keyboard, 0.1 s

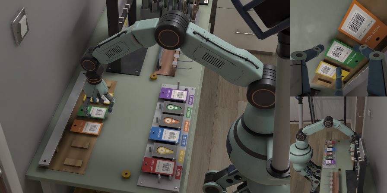R -197 1282 1300, 0 100 0, -98 0 19, 85, tips 0 -50 147, 43 25 147, -44 25 147. Base. Camera 2121, 0 68 73, 100 0 0

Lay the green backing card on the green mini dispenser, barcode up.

> f5 s1
